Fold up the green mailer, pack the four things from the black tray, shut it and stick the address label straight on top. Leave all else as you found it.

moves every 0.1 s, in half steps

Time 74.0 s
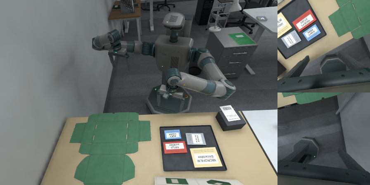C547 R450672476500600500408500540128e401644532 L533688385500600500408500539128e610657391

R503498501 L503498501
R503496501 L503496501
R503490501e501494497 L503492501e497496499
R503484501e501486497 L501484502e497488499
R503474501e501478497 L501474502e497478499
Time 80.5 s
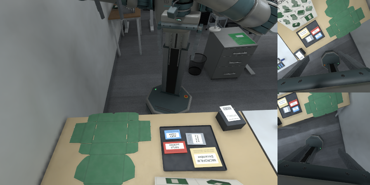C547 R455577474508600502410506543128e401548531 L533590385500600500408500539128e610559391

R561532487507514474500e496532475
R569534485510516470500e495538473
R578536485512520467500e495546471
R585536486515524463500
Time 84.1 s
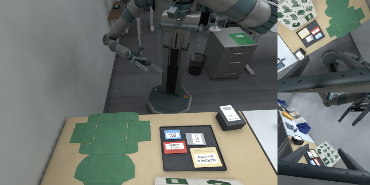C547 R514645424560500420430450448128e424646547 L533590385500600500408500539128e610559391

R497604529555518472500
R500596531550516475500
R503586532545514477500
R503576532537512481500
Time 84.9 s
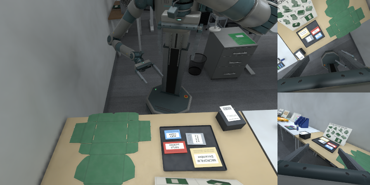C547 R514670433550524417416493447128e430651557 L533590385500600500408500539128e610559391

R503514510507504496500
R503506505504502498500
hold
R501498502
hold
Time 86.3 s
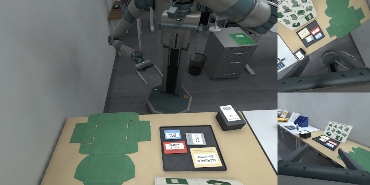C547 R514672434550526417415496448128e431652558 L533590385500600500408500539128e610559391

B506497502
B514493504
B524489506
B532486509
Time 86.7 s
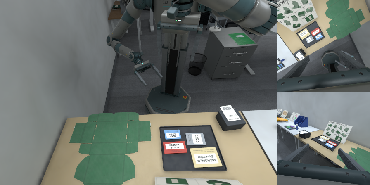C547 R511672430550526418415496447128e426652553 L531590381500600500408500538128e607559388

B540482511
B546479512
B550478514
B552477515
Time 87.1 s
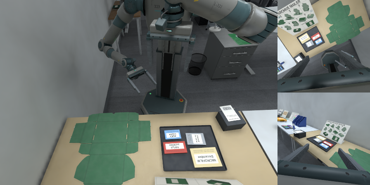C547 R499672412554526420417497444128e410652533 L520590364500600500406500535128e597559375

B553476514
B552477514
B549479514
B544480512
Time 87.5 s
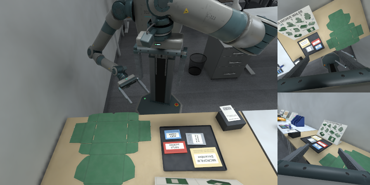C547 R486672393557526422420497440128e392652509 L510590346500600500405500531128e586559359

B538483510
B531486509
B522490506
B512494503
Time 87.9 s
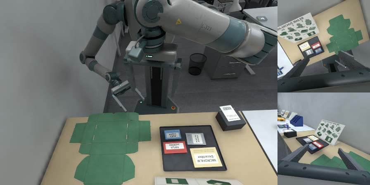C547 R479672380559526424422497438128e382652495 L504590334500600500404500528128e580559350

hold
hold
hold
hold
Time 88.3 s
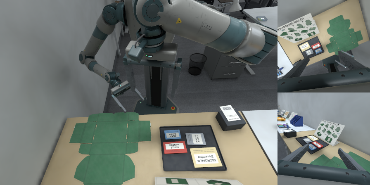C547 R479672380559526424422496438128e381652494 L504590334500600500404500528128e579559349

hold
hold
hold
hold
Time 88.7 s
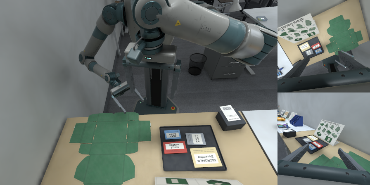C547 R479672379559526424422497438128e381652493 L503590333500600500404500528128e579559349

hold
hold
hold
R489504496507502501460 L498520501500498500460e507500501
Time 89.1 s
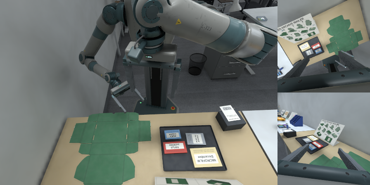C547 R479672380559526424422496438128e381652494 L504590333500600500404500528128e579559349

R474508493516504501460 L495544503500498500460e512500501
R454516485530508503460 L488582504500494500460e521498503
R438522480540512504460 L482614505500492500460e519502502
R424528473549514504460 L479638504500490500460e508522498
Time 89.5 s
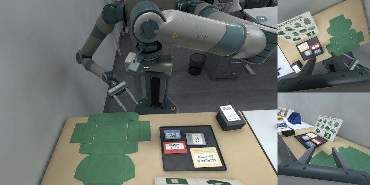C547 R473674377556537426419504441057e377647489 L502601334501600500403501526051e581558349

R414530472554516504460 L478650505500490500460
R410530472558516504460 L478656505501490502460
R409530474559516506482 L476656505499490503500
R409530474559516506500 L477656507499490503500
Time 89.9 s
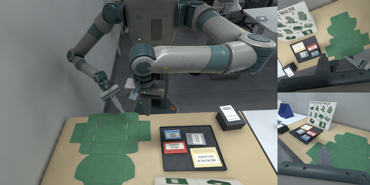C547 R458680373549559436414519452000e368636478 L498626334501600500402501520000e581568348

R410530476559516506500 L477656507499490503500e479588497
R412532477561516505500 L477656507498490501500e476594501
R413534479559516506500 L476656505498490501500e476600505
R416540480556514505500 L476656505498490501500
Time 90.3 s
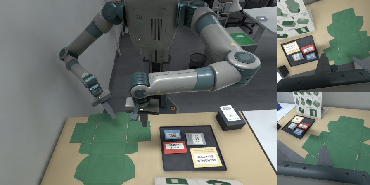C547 R444686368542579455410530468000e364627467 L493651334501600500401500515000e577583348

R418544479552514505500 L478656505500490500500
R420550480547512503500 L476656505500490500500
R423556481544512503500 L476656505499490503500
R423562481542512503500 L476656505499490503500e463592523
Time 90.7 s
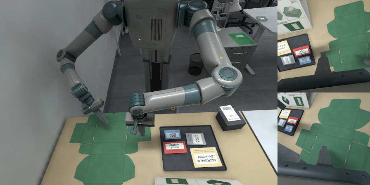C547 R430694365538589475408535484000e366624457 L489677335501600501400501509000e572599350

R426564482540512504500 L478656505498490501500e457586526
R432562481536510504500 L479646504498492501500e455578527
R441556485531510504500 L481630503498492501500e458572528
R453544488524508503500 L486596503e467556523
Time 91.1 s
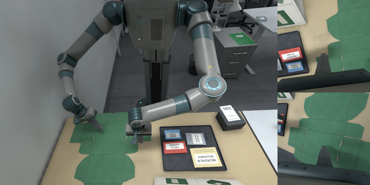C547 R419704361536593493407536496000e370625447 L485701335501600501400501504000e565612354

R467532492518506504500 L491564505498496501500e475538517
R480518497 L497534504
L499514503
hold
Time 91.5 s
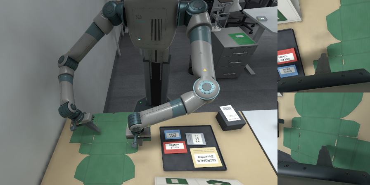C547 R414709360535594499406535502000e373626443 L484710336501600500400500502000e563617356

hold
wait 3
L504496503
hold
hold
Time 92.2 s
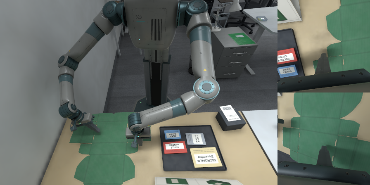C547 R414709360534594499406534502000e373626442 L484710336500600500400500502000e563617356

hold
R503512501 L504510500
R503526501 L504522500
R504534500 L504532500
R503534501 L503534501
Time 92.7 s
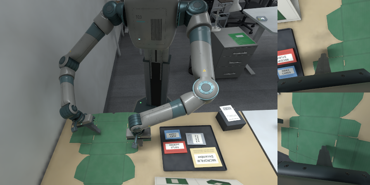C547 R414712360534594499406534502000e374627442 L484712336500600500400500502000e562618357

R503528501 L503530501
R501524502500500500500 L502526504
R503520501 L502520504
R503520501 L503518501
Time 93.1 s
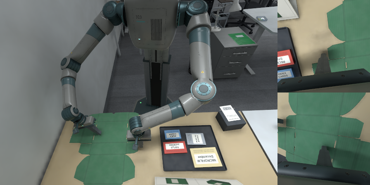C547 R414717360534594499406534502000e376630442 L484717336500600500400500502000e561621358

R503518501 L503516501
R503518501 L503516501
hold
hold
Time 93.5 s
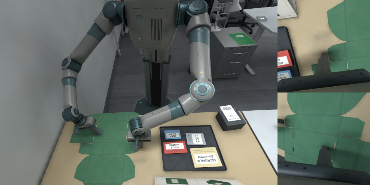C547 R414718360534594499406534502000e377630441 L484720336500600500400500502000e560622359

R503514501
hold
hold
R503526501 L495502498
R503538501 L488500495
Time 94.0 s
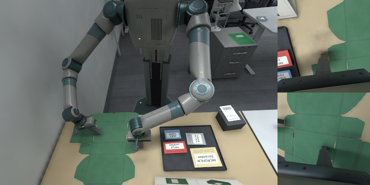C547 R414719360535594499406535502000e377631441 L484720336500600500400500502000e560622359

R503540501 L479498495
L473498496
L479498497
L487496497
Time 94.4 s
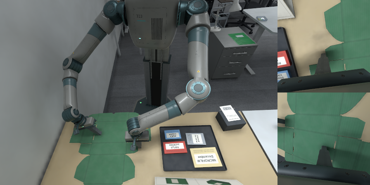C547 R414719360535594499406535502000e378631440 L482719335501600500400501502000e556623360

L489482496
L486466498e501476488
L474444497
L462430499
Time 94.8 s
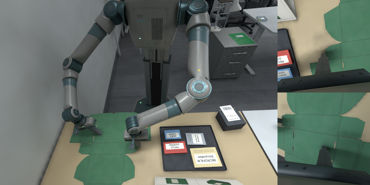C547 R414719360535594500406535502000e378631440 L481714335501600500400501502000e556620359

L442428500
L425436502500500504500
L411454502499500507500
L405476503501500511500
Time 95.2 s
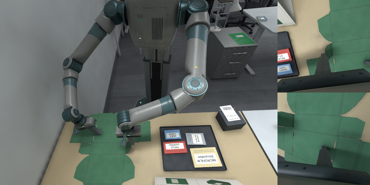C547 R414719360535594499406535502000e378631440 L470703335500600500400500502000e550615357

L403502502500502513500
L409526501500502513500
L422550501500502513500e440524528
L436566501501500511500
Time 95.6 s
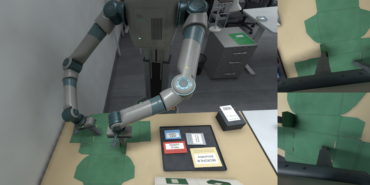C547 R414719360535594500406535502000e378631440 L456706336493600501400493502000e539616361

L444556499499500512500
L457554499499500512500
L470548499498500510500
L481540498499500507500
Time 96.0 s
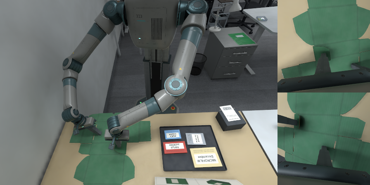C547 R414719360535594499406535502000e378631440 L450714336487599500401487502000e533621366

L490526498
hold
hold
hold
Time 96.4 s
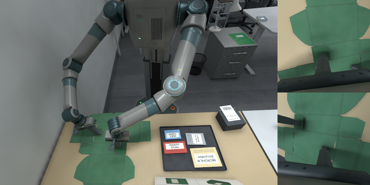C547 R414719360535594500406535502000e378631440 L449717336486599500401486502000e532623367

hold
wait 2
L498504496
L497506495
hold
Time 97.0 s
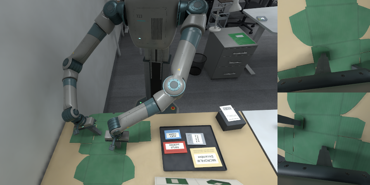C547 R414719360535594499406535502000e378631440 L448717336486599500401486502000e531623367

hold
hold
L501498497
L506472504
L510442515500506500500
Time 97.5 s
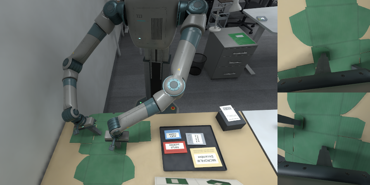C547 R414719360535594500406535502000e378631440 L449716336486599500401486502000e532623367

L511424553499526498500
L509424594498550496500e545462464
L503440626496572496500e527466473
L498460642496584493500
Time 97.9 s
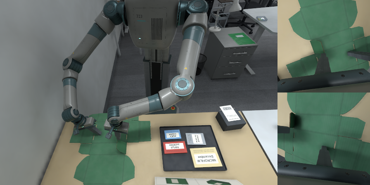C547 R414719360535594500406535502000e378631440 L450704348487599500404488524000e539617361

L490482649496590493500
L485498647495594491500
L480508647495596491500
L476510644495596491500e436496524
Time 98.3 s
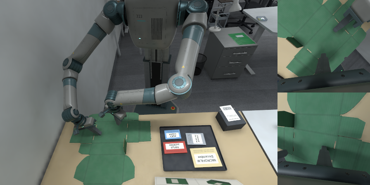C547 R414719360535594500406535502000e378631440 L448702371492600502427493568000e535616362

L476512644496596493500e429494527
L476516640495594494500e425496533
L481534631495590494500e425506542
L487554616495582494500
